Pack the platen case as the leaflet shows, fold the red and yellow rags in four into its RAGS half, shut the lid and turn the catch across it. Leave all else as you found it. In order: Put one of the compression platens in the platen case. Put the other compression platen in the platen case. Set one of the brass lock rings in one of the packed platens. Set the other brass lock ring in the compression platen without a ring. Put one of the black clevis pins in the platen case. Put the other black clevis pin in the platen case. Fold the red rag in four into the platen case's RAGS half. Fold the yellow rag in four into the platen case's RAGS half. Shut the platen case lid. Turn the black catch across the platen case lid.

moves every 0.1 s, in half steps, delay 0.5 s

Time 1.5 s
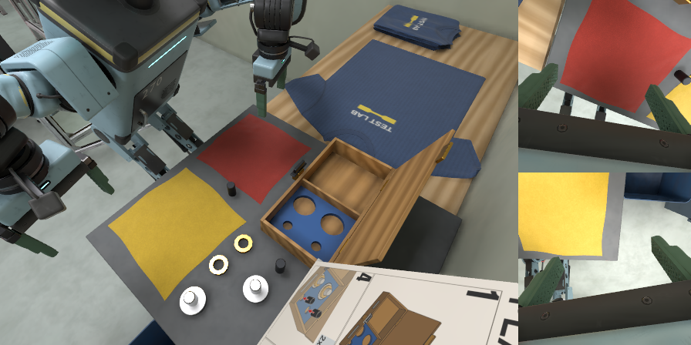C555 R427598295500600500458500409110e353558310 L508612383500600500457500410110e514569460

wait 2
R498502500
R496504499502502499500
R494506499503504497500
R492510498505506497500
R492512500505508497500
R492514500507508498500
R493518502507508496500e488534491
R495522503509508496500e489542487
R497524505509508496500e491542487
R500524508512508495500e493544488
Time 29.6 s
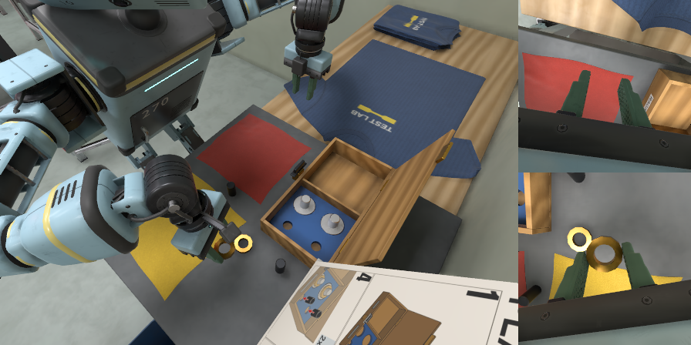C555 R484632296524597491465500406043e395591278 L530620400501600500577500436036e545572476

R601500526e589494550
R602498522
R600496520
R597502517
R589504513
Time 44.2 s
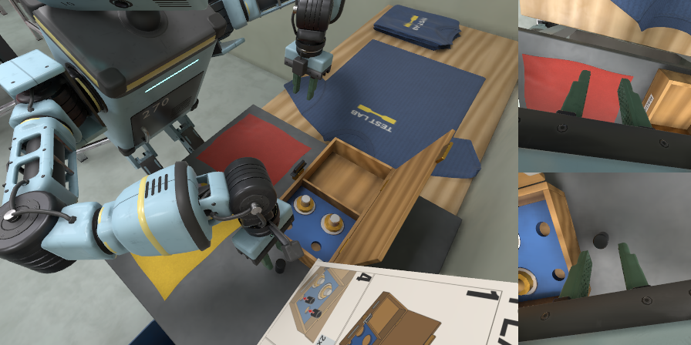C555 R508635290520597483436500423035e422590286 L531621400500600500576500435036e545572476

R502526499
R500514500
R500504500
hold
hold
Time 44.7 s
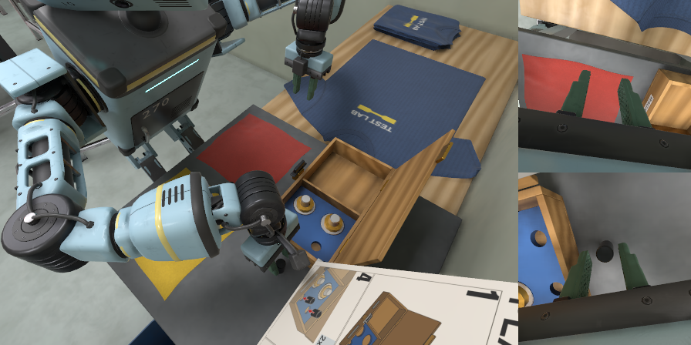C555 R511643289519597483435500424035e424594287 L531621400500600500576500435036e545572476

R500500500500500500465
hold
hold
hold
hold
hold
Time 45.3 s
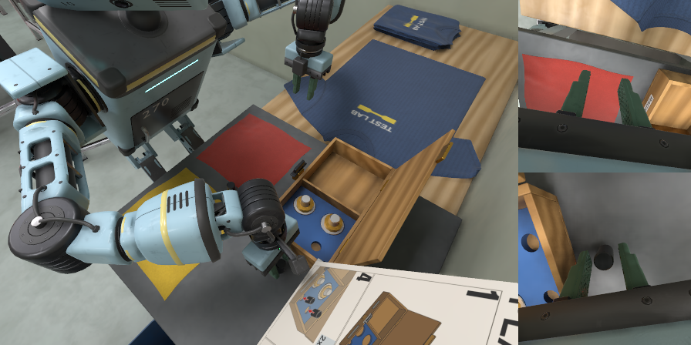C555 R511647289520597483435500424035e425596287 L531621400500600500576500435036e545572476

R500486500
R500458500
R501430502e501464502
R504414507e506450508
R508422516498508500500e514456512
R514452528500522500500
R518482535500530500500
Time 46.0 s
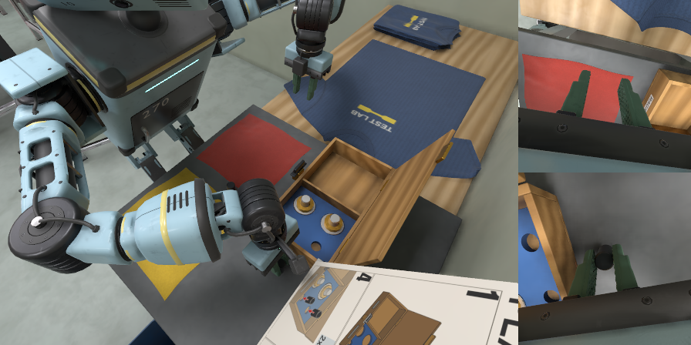C555 R511646289519597483435500424021e425596287 L531621400500600500576500435036e545572476

R530488538500532498500
R540498532500534500500
R550500522500534500500
R556502514500532500500
R556506507500532500500
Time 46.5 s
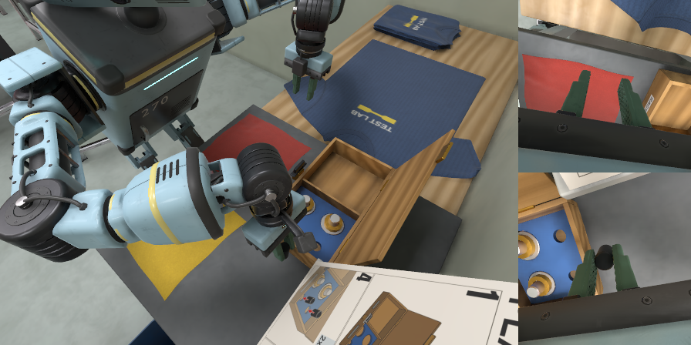C555 R512629291519597482432500427021e428587289 L531621400500600500576500435036e545572476

R546518505498526500500
R532536504
R518550500499504498500
R507552498e504520501
R500540500
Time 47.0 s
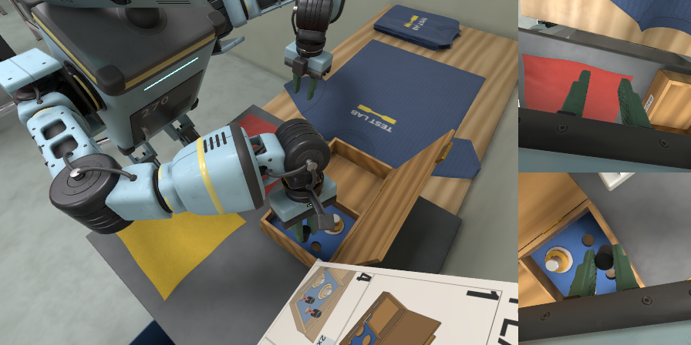C555 R525627299512597477411500454021e443585300 L531621400500600500576500435036e545571476

hold
R500502500
hold
R500500500
R500502500
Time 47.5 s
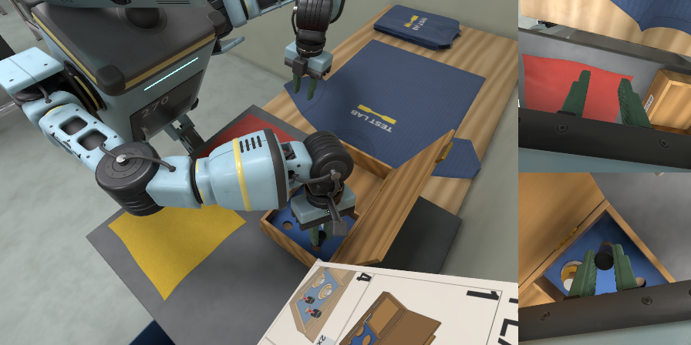C555 R532637300509596475406500466021e451590308 L531621400500600500576500435036e545571476

R500506500
R500510502
R500510502
R498510500
R498510500
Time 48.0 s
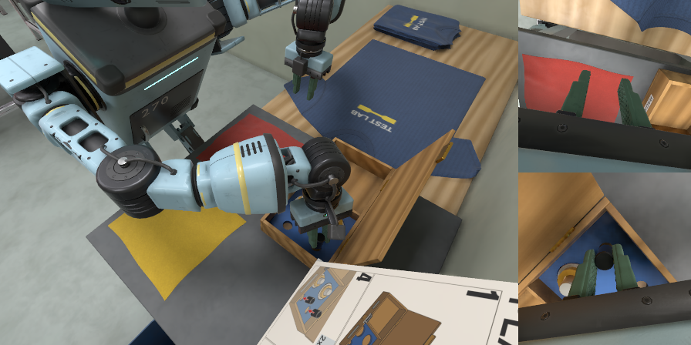C555 R532640300509596475406500466021e451591308 L531621400500600500576500435036e545571476

R500510500
R500510500
R500510500
R500510500
R500512500
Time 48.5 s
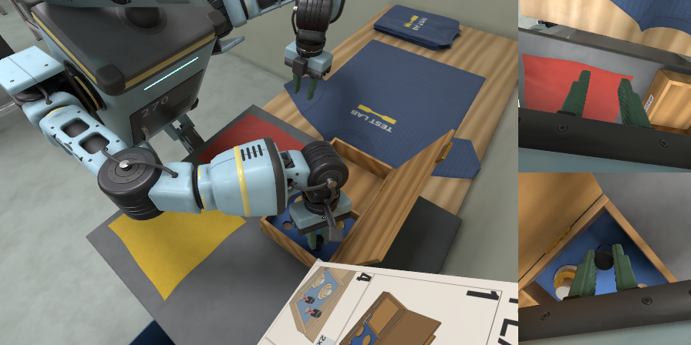C555 R532642300509596475406500466021e451592308 L531621400500600500576500435036e545571476

hold
hold
R500506500
hold
R500500500
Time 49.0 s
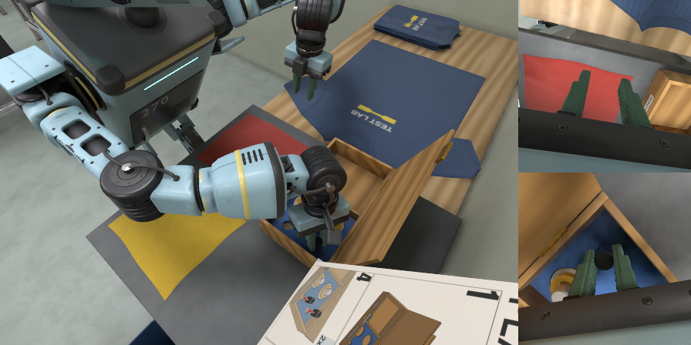C555 R532645300509596475406500466021e451594308 L531621400500600500576500435036e545571476

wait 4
R500500500500500500510
hold
hold
hold
R500484500
R500456500
R483438512503496503503
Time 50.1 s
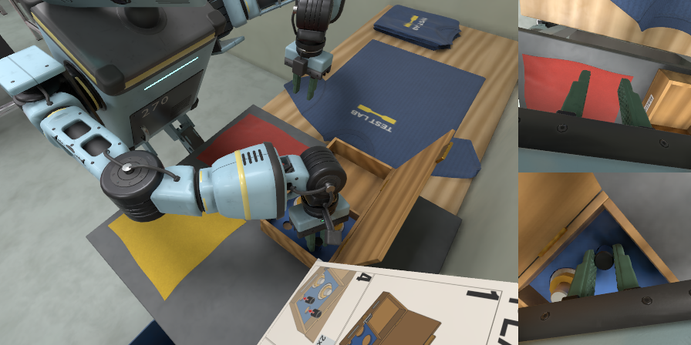C555 R532645300509596475406500466029e451594308 L531621400500600500576500435036e545571476

R455440534507488504500
R433454550509480506505e448478451
R418468558511476507500e444482450
R412482565512476509503
R410490567512476509500
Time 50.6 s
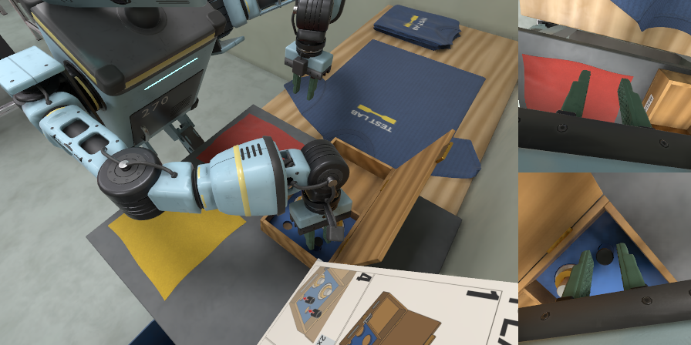C555 R532639300509596475406500465031e451592308 L531621400500600500576500435036e545571476

R407502568512474509503
R410510567512474509500e459510472
R410518567512476509503e464512477
R410524567512476509500e468520480
R418526560512478509500e471520483
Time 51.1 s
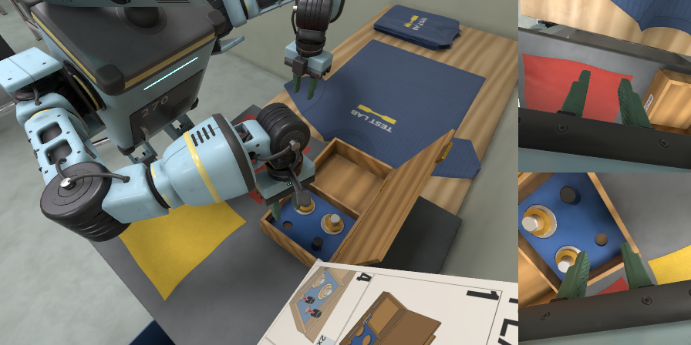C555 R512629315508599485415499447040e438587296 L531620400500600500576500435036e545571476

R433524550510480509500
R455514534507486506500
R479508518
R495504505501500502503
hold
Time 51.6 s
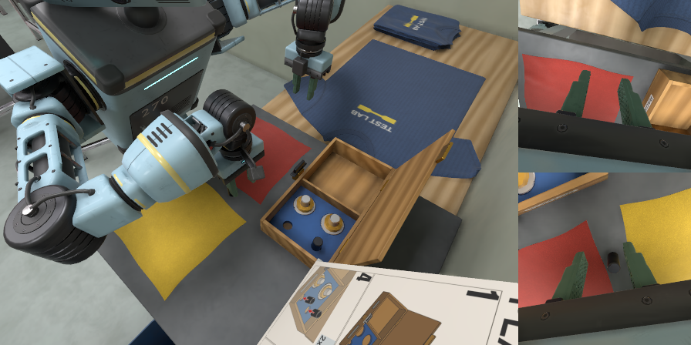C555 R487633333503600496430499429046e427590288 L531621400500600500576500435036e545571476

R500500500
hold
hold
R506526501
R510552500
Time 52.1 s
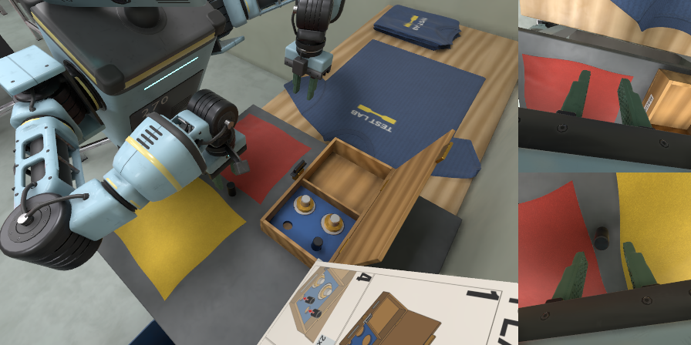C555 R479636339500600500435500424049e424593287 L531621400500600500576500435036e545571476

R506554499
R502540500500500498500
R498522501
hold
R500500500
hold
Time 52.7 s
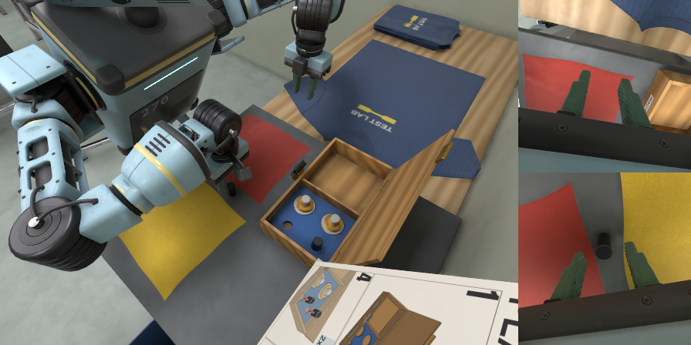C555 R481642339499600500435500424049e425596287 L531621400500600500576500435036e545571476

R500500500500500500460
R500500500500500500460
R500500500500500500460
R500500500500500500468
hold
hold
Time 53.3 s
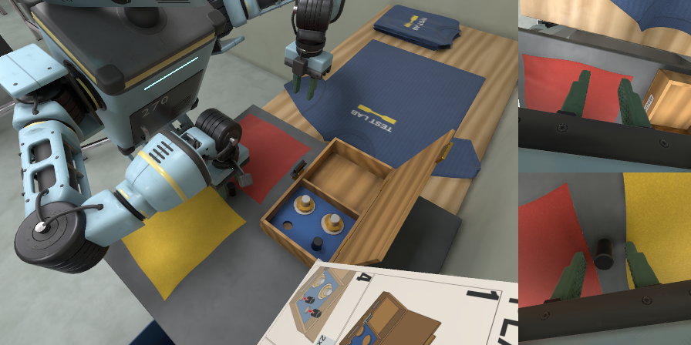C555 R481647339500600500435500424049e424599287 L531621400500600500576500435036e545571476

R500496500
R500472500
R502444500
R507422496
R515416489
R540438472e516460510
R562466457
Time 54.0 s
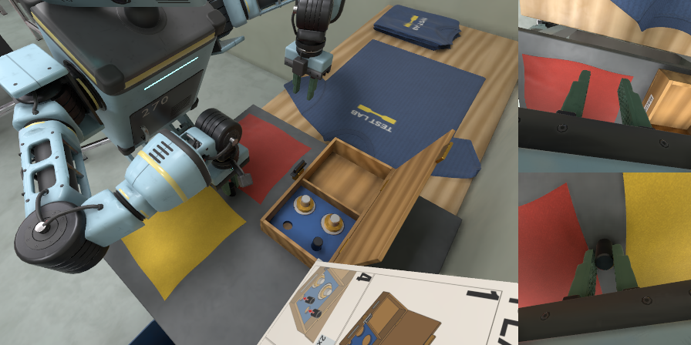C555 R481647339500600500435500424021e424599287 L531621400500600500576500435036e545571476

R574484448498500500500
R579496445
R579502445
R579502445498500500500
R574504448
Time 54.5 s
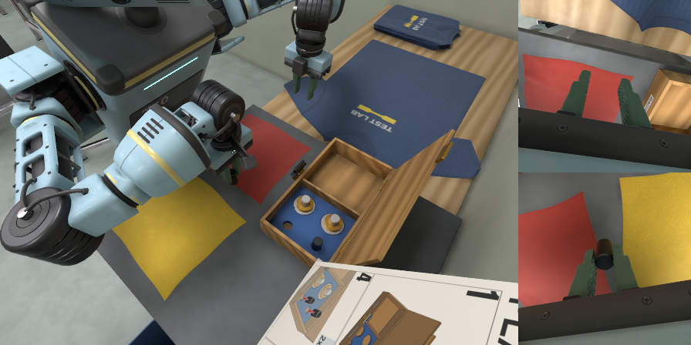C555 R483630337500600501435501424021e427590288 L531621400501600500576500435036e545571476

R567510452e534496529
R547530466e524504520
R527548482
R510554492
R502548499
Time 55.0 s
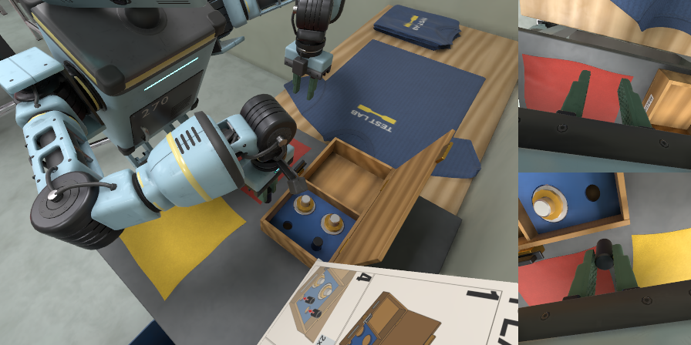C555 R506627322499600501435500424021e436589294 L531621400501600500576500435036e545571476

R500530500
hold
hold
hold
R498502500
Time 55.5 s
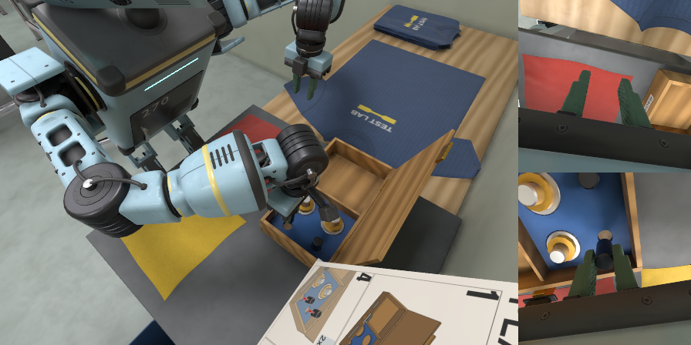C555 R517636314500600500435500424021e442592299 L531621400501600500576500435036e545572476

R499506498
R499510498
R499510498
R498510500
R500510500
R500510500
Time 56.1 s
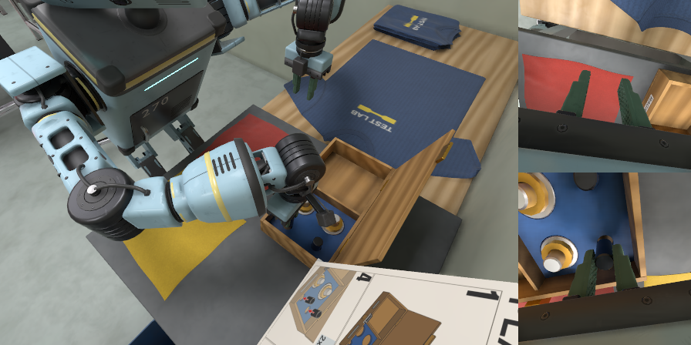C555 R517640314500600500435500424021e442594299 L531621400500600500576500435036e545572476

R500512500
R500512500
R500512500
R500510500
R500510500
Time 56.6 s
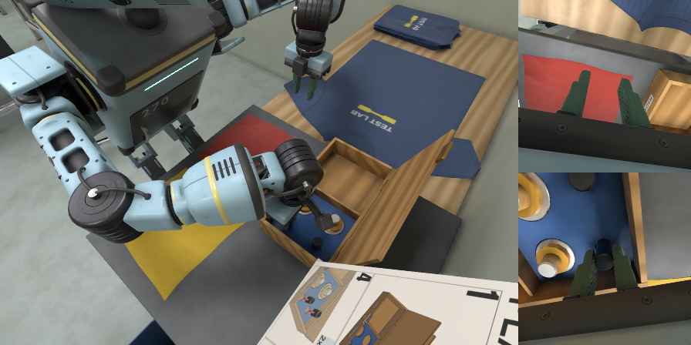C555 R517643314500600500435500424021e442595298 L531621400500600500576500435036e545572476

hold
R500500500
hold
hold
hold
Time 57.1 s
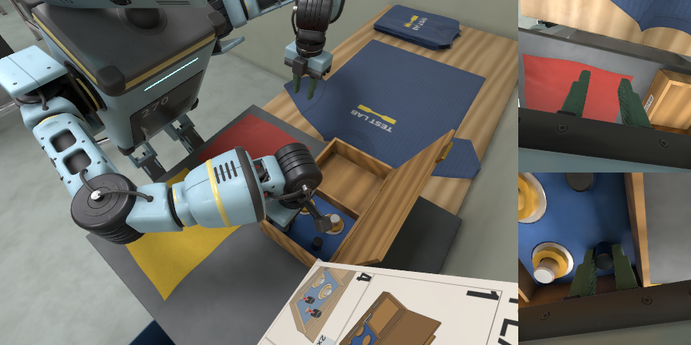C555 R517645314500600500435500424021e441597298 L531621400500600500576500435036e545572476

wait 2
R500500500500500500510 L481514493
R500496500 L458530486
R500472498 L441542482500498500500
R498446501500498500500 L435544480
R486442515500488500500 L443540482
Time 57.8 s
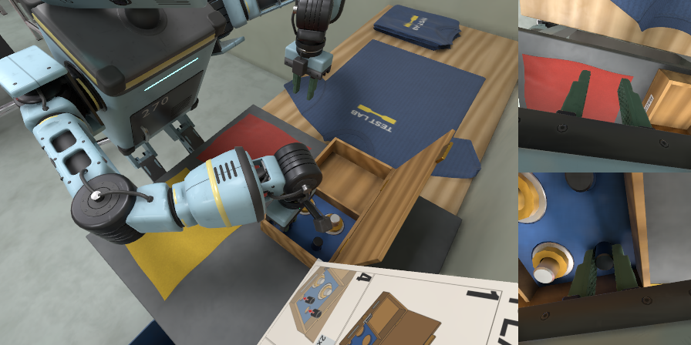C555 R517645314500600500435500424021e441597298 L531621400500600500576500435036e545572476

R475454529500478500500 L456530487
R468474538500462500500 L475516492
R464492541500448500503 Le499494496
R460498546500442500500e481498485 L500500500
R455498551500440502500e482496488
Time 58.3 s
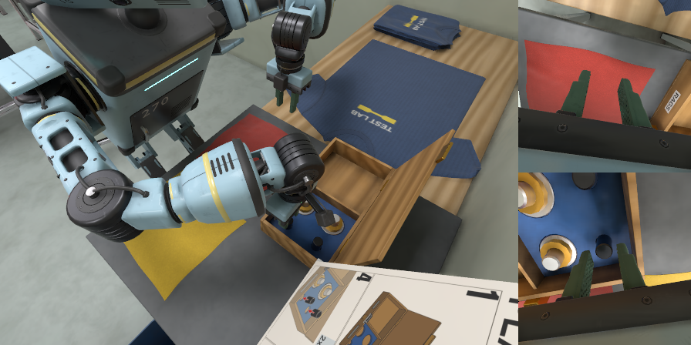C555 R516638314500600500437500423031e442594298 L518630396501600500577500436036e546573469

R452498554500440502500
R452498552500442500500
R454498553500442500500
R454498555502442500500
R452498554501440502500
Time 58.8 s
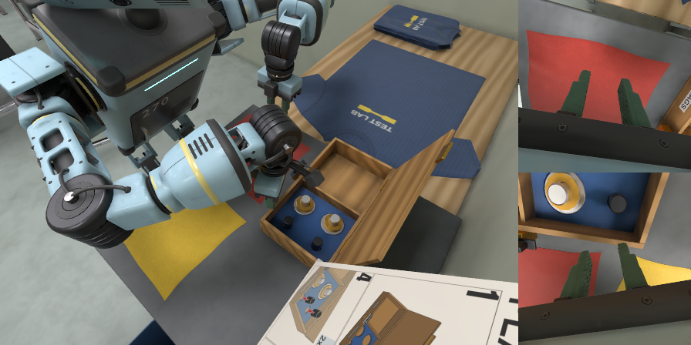C555 R506633325501600500475500403034e437592295 L513633394500600500577500436036e547572464

R452498552500440502500
R452498554500442500500e503496503
R454498553500444500500
R461498544500452500500
R472500532502464500500
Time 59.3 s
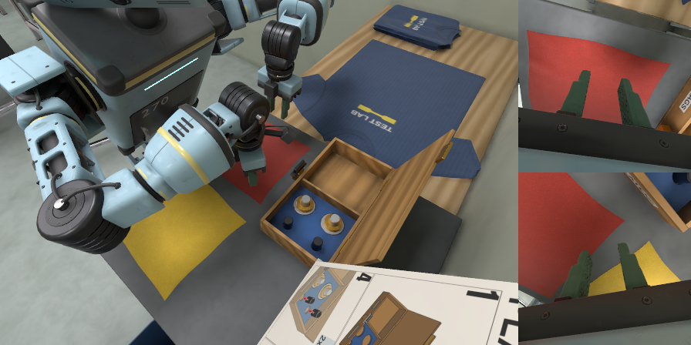C555 R493633340501600500531500405034e434593293 L513633395500600500577500436036e547572464

R484500517501480502500
hold
R500500500500500500500
hold
R500504500 L498504500
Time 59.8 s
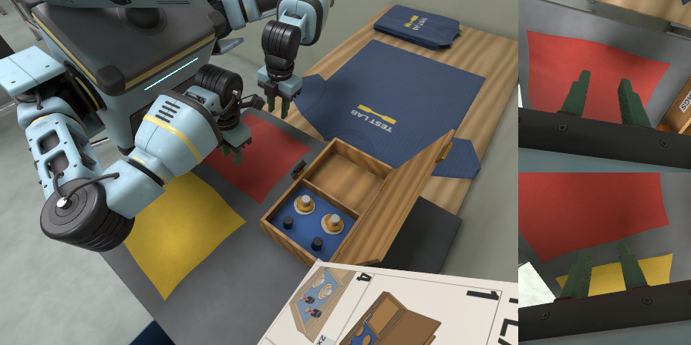C555 R481632353501600499574499432034e435593293 L513633395500600500577500436036e547572464

R497524503500502500500 L496524501
R495546505 L493548502
R493566504500504500500 L493568502
R493574504 L494576501500502500500
R495568503 L494568501
R498550501 L498552501
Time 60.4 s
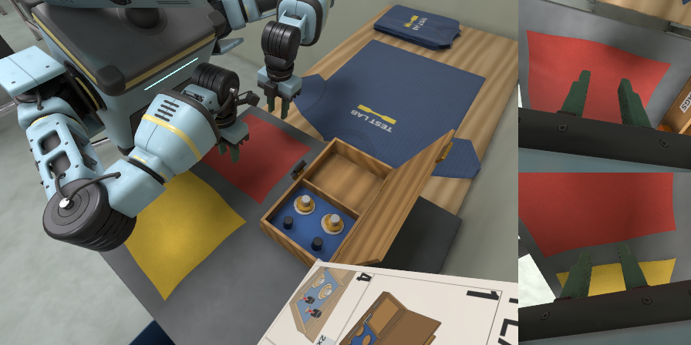C555 R480633355500600500577500437034e436593294 L513634395500600500577500436036e547572464

R498530501 L500530500
R500512500 L500512500
R500506500 L500506500
R500506500
hold
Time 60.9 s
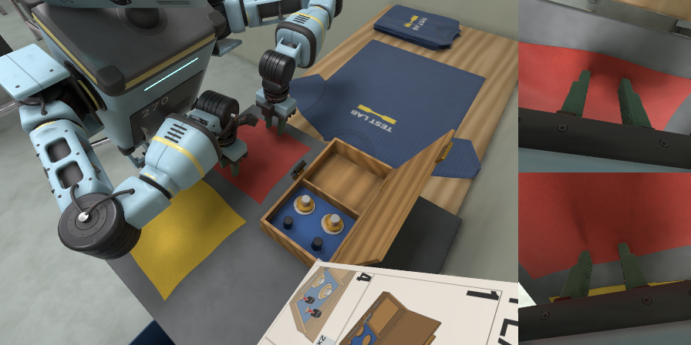C555 R479650356500600500576500435034e435603293 L511652395500600500576500435036e549581461

hold
R500506500500502500490 L500506500500502502490
R500506500500504500490 L500506500500502502490
R500506500500500500490 L500506500500500500490
R500506498500498500490
R500506498502500500490
R500506498502502500492 L502506500500502500490
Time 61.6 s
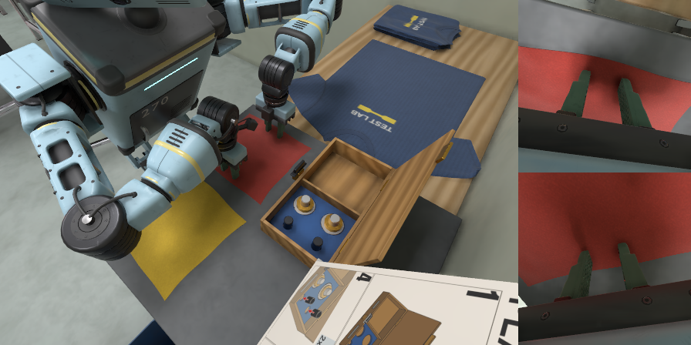C555 R478653356500600500576500435034e434606294 L511654395500600500576500435036e549583461

R500506500500502500493 L502506500500502500490
L500506500500500502490
R500506500500500500495 L500506500500500502492
L500506500500500500493
hold
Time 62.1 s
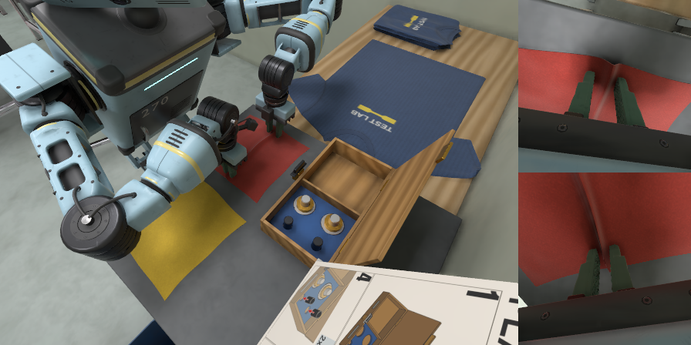C555 R478653356500600500575500434013e434606293 L511654395500600500576500435026e549584461

L502506500500500500495
hold
L500506502
hold
R500502500 L500502502
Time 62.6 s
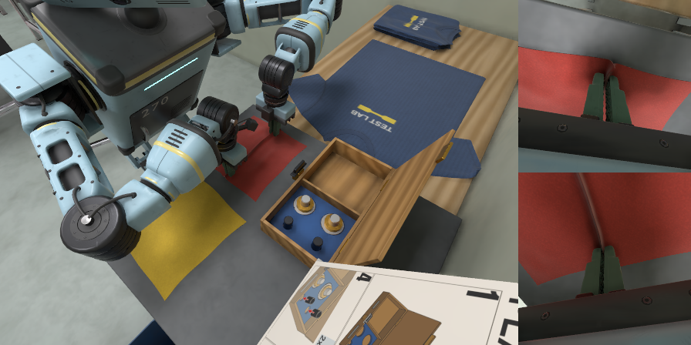C555 R478653356501600500575499434002e434606293 L511654395500600500575500434005e549584461

R500482500 L500482502
R500456500 L500456500
R500432500 L502430500
R500418500 L500416500e491458510
R498412501500500502500e506428501 L498412501e489454510
R492414506e503416503 L492414506502500500500e487452509
R479422520500498502500e504434507 L479424520502498500500
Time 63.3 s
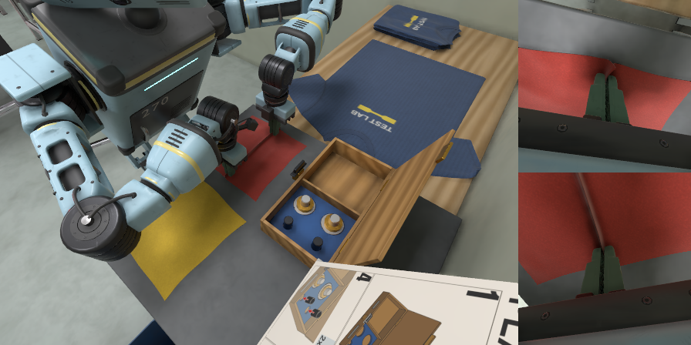C555 R479652356501600500575500434002e434605293 L511652395500600500575500434002e549583462

R465436533e509454513 L465436533
R465454535501496502500e508466510 L465454535502496500500
R470470530 L470470530
R482486516 L482486516
hold
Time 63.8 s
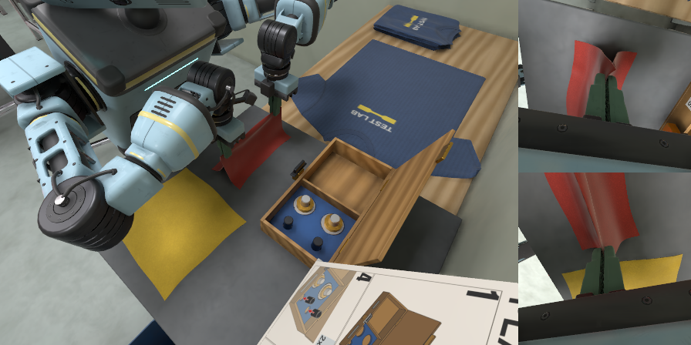C555 R478630356500600500575500434002e435589294 L511631396500600500575500434002e546572465

hold
hold
hold
hold
hold
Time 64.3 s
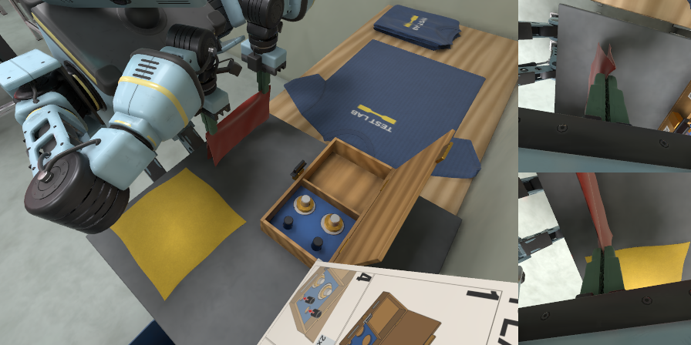C555 R470618364499600500576501436002e437581296 L503619403500600501577500436002e544565469

hold
hold
hold
hold
R513522491 L511522490
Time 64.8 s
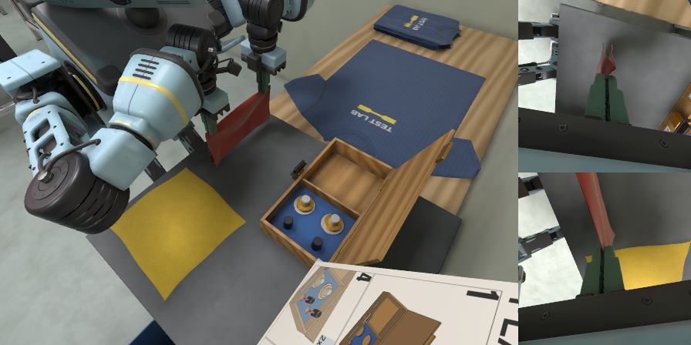C555 R470619364499600500576501436002e437581296 L503619403500600501577501436002e544565468

R525546481 L524546479
R536564470 L538562470
R544568461 L546568462
R552568457 L549568458
R553564457499498498500 L552564457e509532478
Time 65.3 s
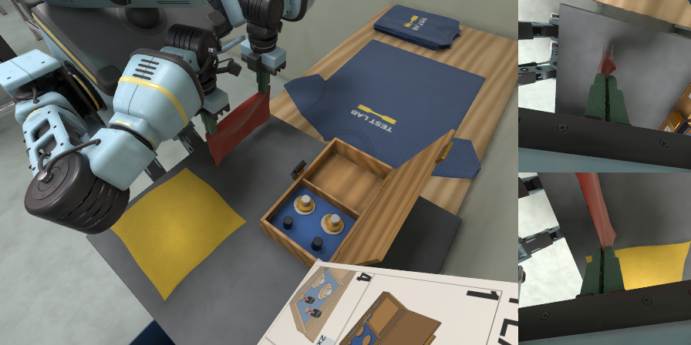C555 R470619364499600500576501436002e437581296 L503619403500600501577501436002e544565468

R551558459 L553558457e507526479
R549552460 L551552459e506524477
R544546463 L544546463e505524479
R541540467 L539540468e503520478
R533530473 L533530473
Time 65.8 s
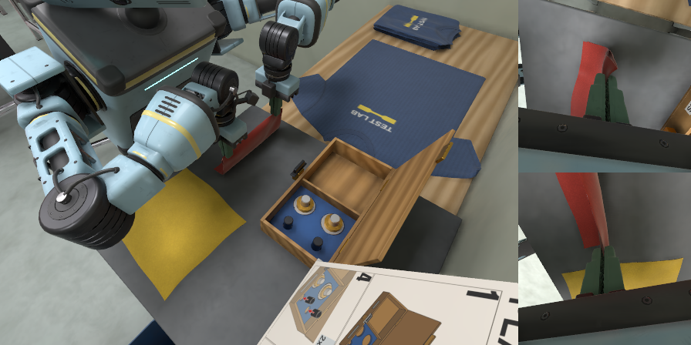C555 R480635355498600501576502436002e436592294 L513635395499600501577501436002e547575463

R525522481498500500520 L526520479498500500520
R515510489499502498500 L513510487
L505504495498502500500
L500500500
hold
